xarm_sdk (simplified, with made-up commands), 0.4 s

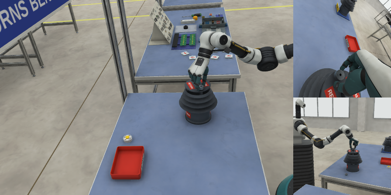R 561 -471 224, 0 0 -100, 93 38 -1, 20, tips 16 23 125, 16 70 126, 6 45 64, -10 41 57, -22 42 52. Base. Camera 1222 418 923, -32 -77 -56, -88 46 -12
arm.set_servo_cartesian([561.5, -470.5, 223.9, -179.7, 0.0, 112.2])
arm.set_gripper_position(173)
arm.move_thumb(15.6, 22.9, 124.6)
arm.move_index(15.5, 69.9, 125.6)
arm.move_middle(6.5, 44.9, 63.6)
arm.move_ring(-10.1, 41.2, 57.4)
arm.move_little(-22.4, 41.6, 52.0)
base.move(0.0, 0.0, 0.0)

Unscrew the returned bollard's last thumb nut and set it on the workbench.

arm.set_servo_cartesian([561.7, -468.5, 224.2, -179.6, -0.1, 62.3])
arm.set_gripper_position(204)
arm.move_thumb(14.5, 20.4, 124.6)
arm.move_index(15.5, 72.9, 125.6)
arm.move_middle(6.5, 43.2, 73.2)
arm.move_ring(-10.1, 40.6, 64.4)
arm.move_little(-21.8, 40.0, 57.5)
base.move(-0.1, 0.0, 0.0)
